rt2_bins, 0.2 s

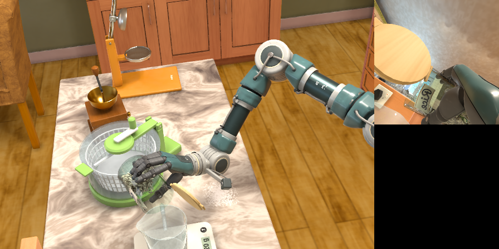R 462 -617 217, 89 -33 -30, 29 -8 95, 88, tips 14 -7 124, 21 99 126, 4 92 126, -13 95 122, -28 99 105. Camera 1066 50 1128, -59 -50 -63, -60 80 -7

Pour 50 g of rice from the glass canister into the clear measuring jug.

0 130 132 131 107 136 127 60 128 128 128 128 128 128 128 128 128 128 128 128 128 128 128
